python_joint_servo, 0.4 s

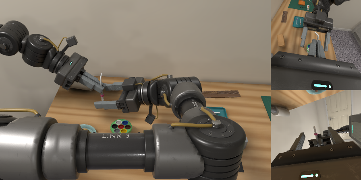R joints 48 90 -62 107 -25 57 55, 418 -381 169, 17 95 -27, -99 17 0, 76. L joints 88 -19 -87 70 -31 8 -98, 420 -372 200, -15 -87 -47, -98 18 0, 4. Torso joints 714. Camera -222 -537 719, 77 7 -63, 9 -100 0
right.servo_j([0.842, 1.563, -1.085, 1.866, -0.433, 0.991, 0.955])
right.gripper.move(0.076)
left.servo_j([1.534, -0.329, -1.526, 1.224, -0.545, 0.145, -1.710])
left.gripper.move(0.004)
torso.move(0.714)

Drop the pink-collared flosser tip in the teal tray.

right.servo_j([0.840, 1.559, -1.085, 1.875, -0.423, 0.977, 0.963])
left.gripper.move(0.000)
